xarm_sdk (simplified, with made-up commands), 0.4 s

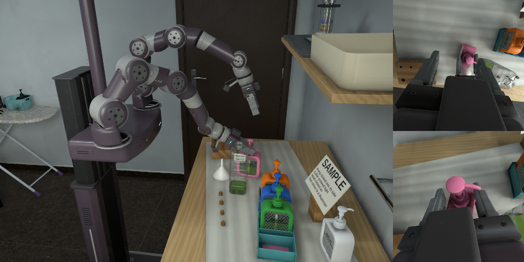R 540 132 141, 86 11 -50, 13 -99 1, 56. L 553 180 311, 34 0 -94, 0 -100 0, 72. Base. Camera 518 -1069 742, -16 90 -40, 99 17 -3
right.set_servo_cartesian([540.4, 132.3, 141.4, 179.2, -60.0, 8.0])
right.set_gripper_position(504)
left.set_servo_cartesian([553.3, 180.4, 311.1, -180.0, -20.1, 0.1])
left.set_gripper_position(654)
base.move(0.0, 0.0, 0.0)

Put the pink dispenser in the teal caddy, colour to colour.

right.set_servo_cartesian([541.6, 132.5, 141.0, 179.1, -59.9, 8.2])
right.set_gripper_position(142)
left.set_servo_cartesian([553.4, 180.1, 311.1, -180.0, -20.1, 0.1])
